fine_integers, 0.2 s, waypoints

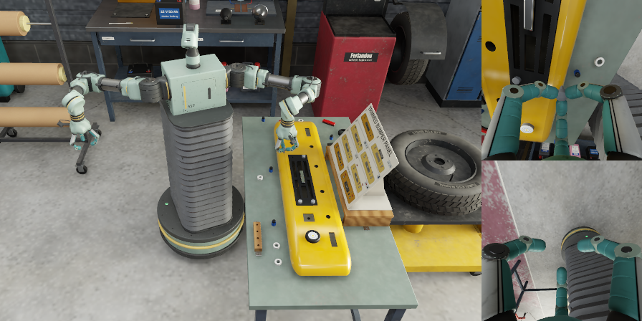R 62 -561 127, 0 0 -100, -61 79 0, 54, tips 0 -35 136, 30 17 136, -30 17 136. L 439 303 142, 0 0 -100, 38 -92 0, 12, tips 0 15 132, 13 -7 132, -11 -7 132. Base. Camera 1784 -462 1382, -70 29 -65, 36 93 2
6152,-56099,12727,10136,-29688,14,5408,0,-3534,13619,3042,1720,13582,-3024,1726,13557,43864,30312,14182,-30782,-6153,49,1213,0,1450,13203,1256,-740,13187,-1125,-676,13239,0,0,0

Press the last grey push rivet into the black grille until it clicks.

6100,-56068,12751,10141,-29661,84,5384,0,-3597,13617,3041,1674,13597,-3063,1682,13573,41891,35507,12612,-30917,-5597,61,0,0,-13,12117,-650,369,11494,887,522,11395,31,-11,-2
